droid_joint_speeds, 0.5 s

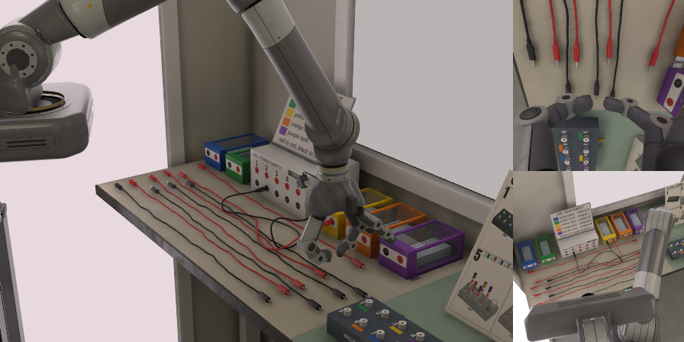R joints 5 57 -13 92 15 37 -68, 634 -146 863, 4 2 -100, 90 43 4, 15, tips 0 -21 158, 30 124 157, 0 17 160, -30 125 156. Torso joints 888. Base. Camera 293 -1493 1590, 13 92 -36, 99 -14 -1

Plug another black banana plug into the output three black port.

[0.04, 0.19, 0.06, -0.10, 0.05, -0.12, 0.02, 0.90, 0.000, 0.000, 0.000, 0.000, 0.000, 0.000, 0.000, 0.000, 0.000, 0.000, 0.000, 0.000, 0.000, 0.000, 0.000, 0.000]
